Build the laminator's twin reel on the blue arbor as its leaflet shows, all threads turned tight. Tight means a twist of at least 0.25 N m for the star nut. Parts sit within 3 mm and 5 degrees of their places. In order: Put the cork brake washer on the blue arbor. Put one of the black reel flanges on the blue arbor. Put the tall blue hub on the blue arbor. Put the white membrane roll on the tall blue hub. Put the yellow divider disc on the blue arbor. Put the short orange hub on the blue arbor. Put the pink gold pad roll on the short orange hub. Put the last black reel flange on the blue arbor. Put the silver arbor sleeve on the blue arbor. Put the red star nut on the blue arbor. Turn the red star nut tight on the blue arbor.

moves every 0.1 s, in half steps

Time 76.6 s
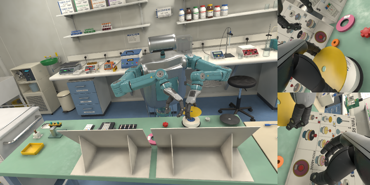C528 R532640436471589463579500439053t515513624i521581625m504581625e457612482 L563659460506600495561501579096t515514621i521389621m504390622e635627519

hold
hold
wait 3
L502498499
Lt499492501i500514504
hold
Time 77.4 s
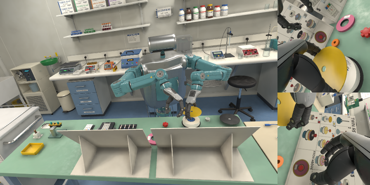C528 R531640436471589463579500439053t515513624i521581625m504581625e457612482 L564659460506600495561501579096t515514621i521389621m504390622e636626519

hold
L497504499497500499500
L496506500
L496508500497500497500
L496508500
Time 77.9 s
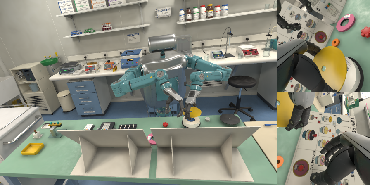C528 R531640436471589463579500439053t515513624i521581625m504581625e457612482 L563660460507599493561501579096t515513621i522389621m504390622e635627519

L497510499
L500514500
L500518500
L500518500
L500518500
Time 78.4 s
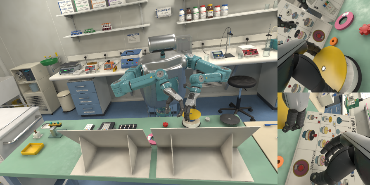C528 R531640436471589463579500439053t515513624i521581625m504581625e457612482 L563663460508599493561501579096t515513621i522389621m504390622e635629519

L500518500
L500526500t500494501i498513504m500503500
L500536500
L500536500
L500528500t500495501i499510503
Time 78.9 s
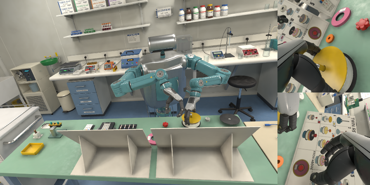C528 R531640436471589463579500439053t515513624i521581625m504581625e457612482 L563671460508599492561501579096t516513621i521389621m504391622e635633520

L500516500t500498500i500503501m500501500
Lt499500500i500499500m500499500
Lt499501499i500499499m500498499
Lt499502499i500499499m500498499
Lt500503498i500498498m500497498
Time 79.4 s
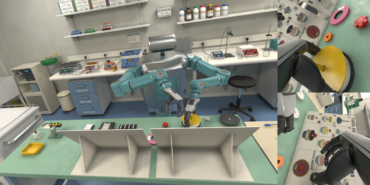C528 R531640436471589463579500439053t515513624i521581625m504581625e457612482 L563673460508599492561501579096t515515620i521386620m504389621e635634521

L500500500t500505497i500494496m500494496
Lt502509496i500494496m500493496
Lt500508496m500494497
Lt498505497
Lt499502499
